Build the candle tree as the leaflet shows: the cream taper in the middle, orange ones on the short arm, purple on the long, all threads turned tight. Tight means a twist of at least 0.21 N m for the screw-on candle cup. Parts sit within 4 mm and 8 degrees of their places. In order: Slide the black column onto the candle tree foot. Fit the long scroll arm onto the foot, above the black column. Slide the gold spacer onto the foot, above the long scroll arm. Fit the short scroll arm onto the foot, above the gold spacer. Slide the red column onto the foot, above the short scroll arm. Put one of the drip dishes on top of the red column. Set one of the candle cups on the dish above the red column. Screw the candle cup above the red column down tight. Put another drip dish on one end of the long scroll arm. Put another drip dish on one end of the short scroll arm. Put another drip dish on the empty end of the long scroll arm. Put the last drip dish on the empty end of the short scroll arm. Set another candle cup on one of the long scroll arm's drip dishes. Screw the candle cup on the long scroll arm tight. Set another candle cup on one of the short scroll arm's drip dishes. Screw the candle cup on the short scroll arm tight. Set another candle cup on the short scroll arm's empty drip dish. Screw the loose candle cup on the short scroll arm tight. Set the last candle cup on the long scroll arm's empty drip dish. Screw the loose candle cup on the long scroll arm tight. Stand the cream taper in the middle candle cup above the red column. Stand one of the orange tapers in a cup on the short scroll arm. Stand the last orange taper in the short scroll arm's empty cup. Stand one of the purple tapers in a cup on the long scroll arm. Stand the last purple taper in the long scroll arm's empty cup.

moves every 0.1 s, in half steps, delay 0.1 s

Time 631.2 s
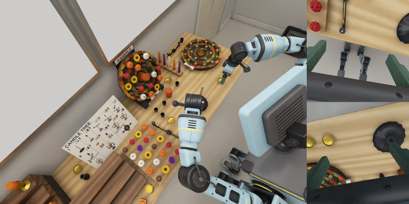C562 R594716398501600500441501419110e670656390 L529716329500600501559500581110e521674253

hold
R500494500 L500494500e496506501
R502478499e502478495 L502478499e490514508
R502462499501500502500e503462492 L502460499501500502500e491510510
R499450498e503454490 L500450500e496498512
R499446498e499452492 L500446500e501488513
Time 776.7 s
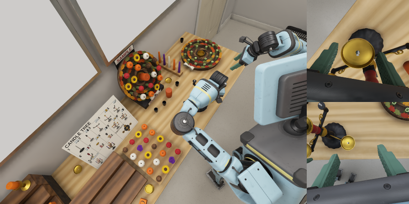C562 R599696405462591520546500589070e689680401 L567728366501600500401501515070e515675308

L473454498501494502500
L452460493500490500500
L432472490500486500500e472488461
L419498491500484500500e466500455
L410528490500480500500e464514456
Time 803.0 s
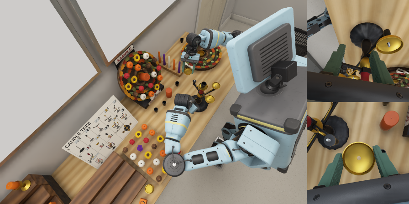C562 R537722416490591459403499523054e616694453 L538731355534591525441500580045e503689266

R509488495499486498500
hold
hold
R505504492
R512506480
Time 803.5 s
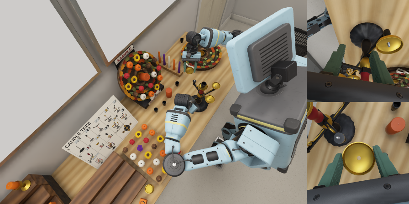C562 R539720414494591458401500514054e615693453 L538731355534591525441500580045e503689266

R519512465500502500500
R525516454
R527518453
R523514461
R515512473
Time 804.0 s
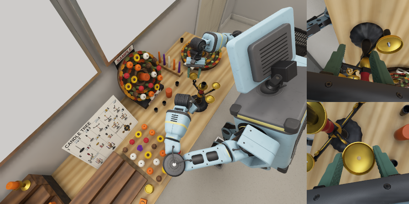C562 R545724404493591459401500515054e617696454 L538731355534591525441500580045e503689266

R509510484
hold
R501500497
hold
R500500500
hold
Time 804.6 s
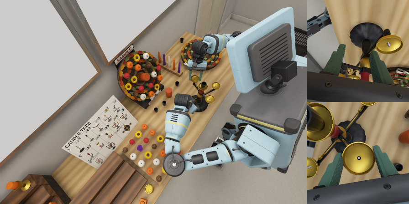C562 R547725401494591458401500515054e618697455 L538731355534591525441500580045e503689266

hold
R503504501
R502508499
R500510500
R500510500
R500510500
R500510500
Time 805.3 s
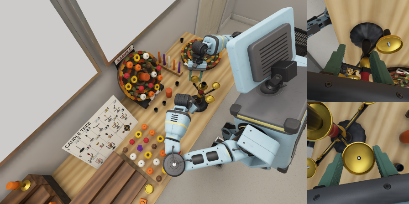C562 R547727401494591458401500515054e618698455 L538731355534591525441500580045e503689266

R500510500
R500506500
R500502500
hold
hold
R500500500500500500516
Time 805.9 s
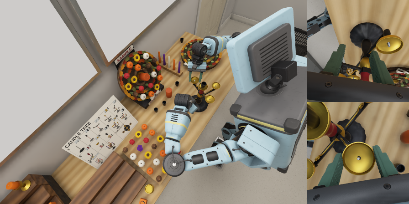C562 R547729401493591458401500515054e618699455 L538731355534591525441500580045e503689266

hold
hold
hold
R501490504 L493506498500492500500
R502474512 L481516495500480500500
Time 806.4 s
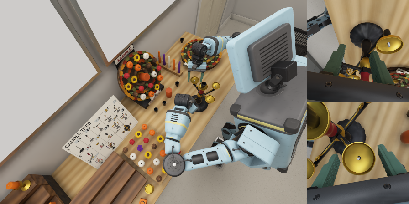C562 R547729401494591458401500515070e619699455 L538731355533591525440500580045e503689265

R502472527502508499497 L462530491500460500500
R503484546507520497500 L439546492500436500500
R507504572517536493493 L423556496500420500500
R511526601524556491500 L415556503498416501500e510512470
R514538619528568485492 L411552513499414503500e503510490
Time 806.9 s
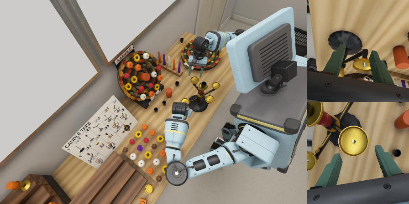C562 R548725411490593466405501530060e623695457 L525741353519591537411500545045e506693256

R517540626529572480500 L409548520499412503500e496512512
R516538618524570480495 L408546529500412500500e489516532
R516534603520562479500 L407544536500412500500e483512556
R514526580514548482500 L408540544499412503500e481516572
R510518552508530488500 L407534549499412503500e482520586
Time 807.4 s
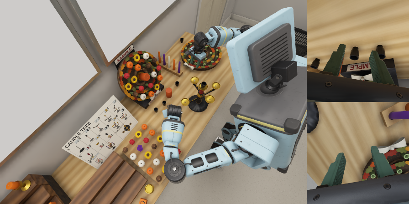C562 R552736443494600495442501582047e630693461 L500754359486591538407501464045e504696261

R504510526504516494500 L415532546500418500500e486520591
R502504510 L426528542500428500500e492516585
R500498500502500499497 L444522533499444503500
L466512522499464503500
R499502498500500500500 L483506511500480500500
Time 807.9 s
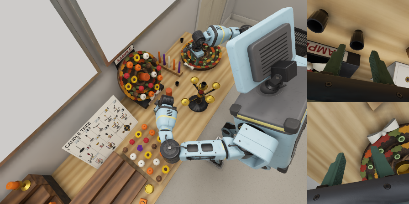C562 R553738451500600500455500590045e630692461 L478762370464591519453500412045e501701283

R500500500
hold
hold
hold
hold
L499514503
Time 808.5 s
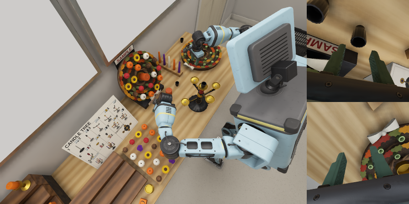C562 R553738451500600500455500590044e629692461 L476763372463591516460500408045e501702287

L498526505
L497538503
L499542503
L500536500
L500522500
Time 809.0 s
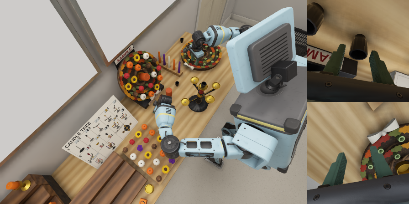C562 R553738451500600500455500590044e630692461 L475772373463592516460500408045e502706288

hold
hold
L500500500500500500460
L500500500500500500460
L500500500500500500460
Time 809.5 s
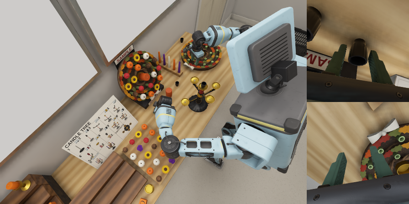C562 R553738451500600500455500590044e630692461 L475774373463591516460500408034e502707288

hold
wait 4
L502480499500502500500
L506460500500508500500
L528442500500530500500
L553434499498556501500e495460459
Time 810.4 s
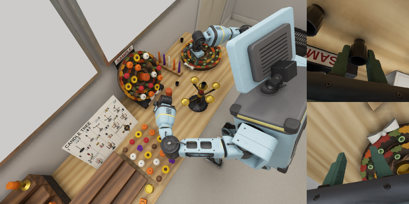C562 R553738451500600500455500590044e629692461 L476770373463591517458500409030e502705287

L572424498500574500500e498456449
L582418496499586498500e501460446
L588414496499590498500e502462456
L588418494499590498500e503466464
L580424495499582498500
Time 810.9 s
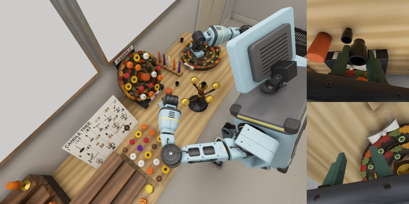C562 R553738451500600500455500590044e629692461 L496749372482591536409499458030e501695275

L568434493499570498500
L550454496499550498500
L529472497500530500500
L514488499500516500500
L504496500
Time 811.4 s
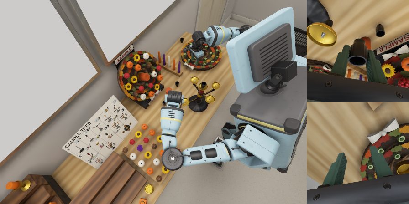C562 R553738451500600500455500590044e630692461 L511733370504592540401499512030e502689271

hold
hold
L509500501
L524500501
L545502504501498497500
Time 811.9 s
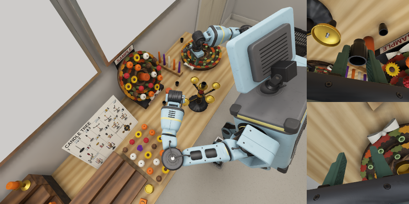C562 R553738451500600500455500590044e630692461 L513733370505592540401499515030e502689272

L559502507
L559504507
L550506506
L534508504e499494513
L520508501
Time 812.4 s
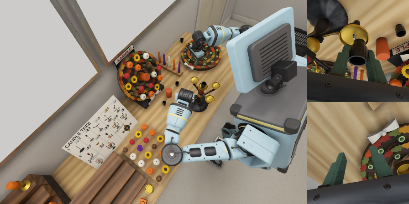C562 R553738451500600500455500590044e630692461 L528734372506591540401500514030e501690276

hold
L504502499
hold
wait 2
L498502501
L500504500
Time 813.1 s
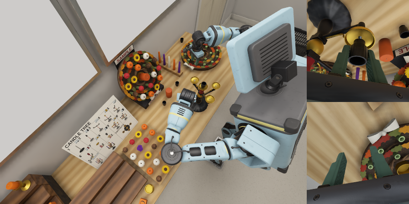C562 R553738451500600500455500590044e629692461 L529735372506591540401500514030e501689277

L500506500
L500506500
L500508500
L500508500
L500508500
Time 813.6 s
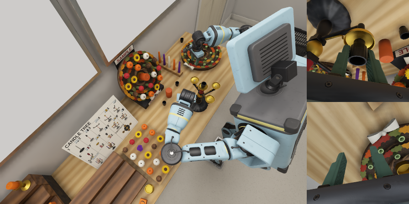C562 R553738451500600500455500590044e629692461 L529737372506591540401500514030e501690277

L500506500
hold
L500500500
hold
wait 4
L500500500500500500516
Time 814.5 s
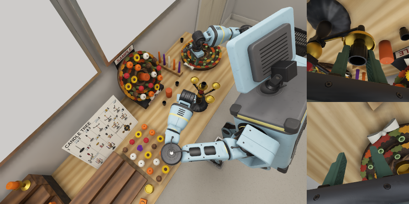C562 R553738451500600500455500590044e630692461 L529738372506591540401500514030e501690277

hold
hold
hold
L500498500496500500500
L500496500486500501500
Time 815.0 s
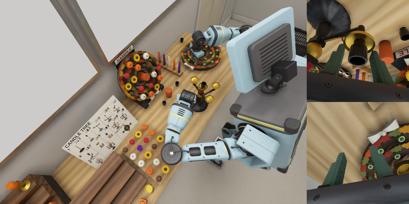C562 R553738451500600500455500590044e630692461 L529738372506592540401500514046e501690277

L500492500472500505500
L499494496455500507500
L498498494450500509500
L498502494462500506500
L500504494477500502500
